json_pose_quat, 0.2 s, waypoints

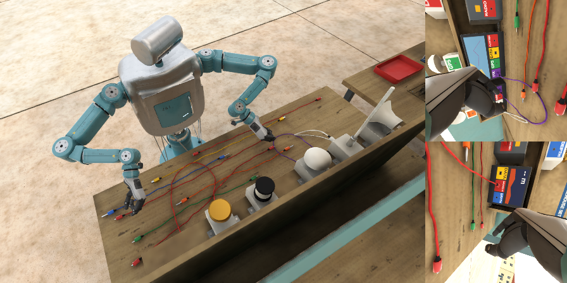R 546 -375 119, 29 -73 -62, 93 37 0, 14, tips 15 26 124, 15 67 126, 7 44 75. L 535 343 123, 15 77 -62, -98 19 0, 13, tips 15 -27 124, 15 -67 125, 6 -43 74. Base. Camera 996 -161 995, -54 22 -81, 47 88 -7
{"right": {"position": [0.546, -0.375, 0.119], "rotation": [0.361, 0.505, 0.744, -0.245], "gripper": 0.014, "thumb": [0.015, 0.026, 0.124], "index": [0.015, 0.067, 0.126], "middle": [0.007, 0.044, 0.075]}, "left": {"position": [0.535, 0.343, 0.123], "rotation": [0.335, -0.570, 0.696, 0.278], "gripper": 0.013, "thumb": [0.015, -0.027, 0.124], "index": [0.015, -0.067, 0.125], "middle": [0.006, -0.043, 0.074]}, "base": [0.000, 0.000, 0.000]}

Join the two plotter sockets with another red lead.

{"right": {"position": [0.578, -0.378, 0.100], "rotation": [0.352, 0.531, 0.727, -0.257], "thumb": [0.016, 0.027, 0.124], "index": [0.015, 0.067, 0.125], "middle": [0.007, 0.043, 0.074]}, "left": {"position": [0.538, 0.344, 0.107], "rotation": [0.325, -0.597, 0.673, 0.291], "gripper": 0.014, "thumb": [0.016, -0.026, 0.124]}}
